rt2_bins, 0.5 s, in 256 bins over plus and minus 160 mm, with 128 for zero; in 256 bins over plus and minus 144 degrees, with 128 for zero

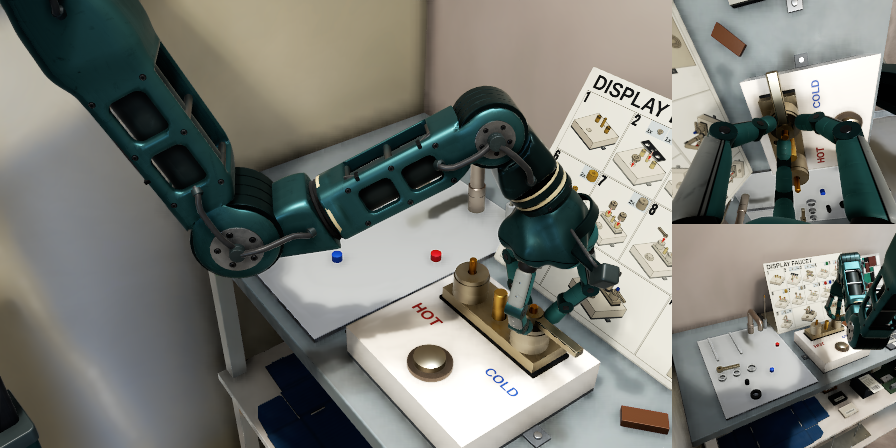R 430 -281 111, -1 0 -100, -64 77 0, 25, tips 0 -19 152, 21 12 151, -17 10 151. Base. Camera -131 -602 693, 52 61 -59, 74 -67 -4

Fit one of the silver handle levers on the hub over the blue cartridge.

0 129 129 137 126 126 127 215 128 128 128 125 126 128 129 128 128 128 128 128
